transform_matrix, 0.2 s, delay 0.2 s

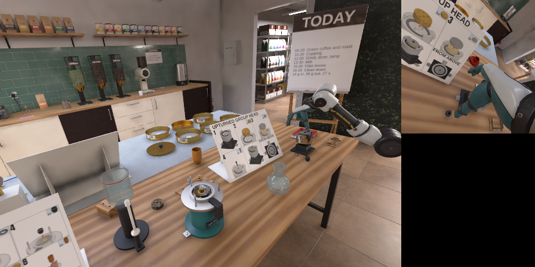R 680 -397 1000, 1 -1 -100, 73 -68 1, 96, tips 15 -12 123, 24 106 124, 6 107 125, -10 41 66, -21 39 59. Base. Camera 817 655 1380, 35 -86 -37, -94 -34 -7
matrix: 0.679 0.734 0.007 0.680 0.734 -0.679 -0.011 -0.397 -0.003 0.012 -1.000 1.000; gripper: 0.096; thumb: 0.015 -0.012 0.123; index: 0.024 0.106 0.124; middle: 0.006 0.107 0.125; ring: -0.010 0.041 0.066; little: -0.021 0.039 0.059
base: 0.000 0.000 0.000

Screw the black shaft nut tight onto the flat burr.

matrix: 0.700 0.714 0.004 0.663 0.714 -0.700 -0.013 -0.392 -0.006 0.011 -1.000 0.970; gripper: 0.080; thumb: 0.015 0.002 0.124; index: 0.024 0.093 0.126; middle: 0.006 0.094 0.125; little: -0.022 0.039 0.059
